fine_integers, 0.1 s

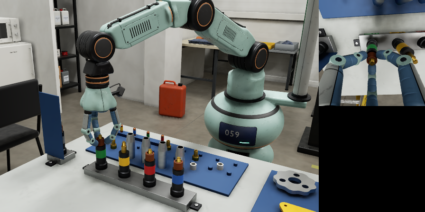R 582 -302 108, 0 0 -100, 66 75 0, 22, tips 0 -19 146, 17 9 146, -16 9 146. Base. Camera 1252 136 469, -88 -35 -32, -37 93 2
58203,-30155,10794,11079,29392,10,2186,0,-1924,14617,1734,853,14635,-1555,950,14585,0,0,0

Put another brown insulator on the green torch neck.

58187,-30146,10801,11070,29386,30,2606,0,-2098,14622,1865,974,14651,-1844,1098,14594,-15,7,0
